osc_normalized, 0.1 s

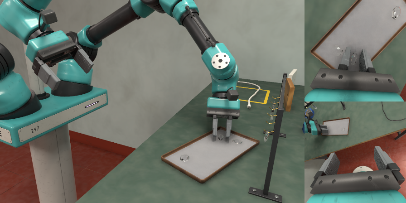R 439 -234 234, 71 9 -69, -7 -98 -19, 94. L 742 48 26, 16 -52 -84, -96 -28 -1, 26. Camera 902 -656 377, -47 82 -34, 87 49 0

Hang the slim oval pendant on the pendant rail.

[0.000, 0.000, 0.000, 0.000, 0.000, 0.000, -1.00, 0.000, 0.000, 0.000, 0.000, 0.000, 0.000, 0.78]
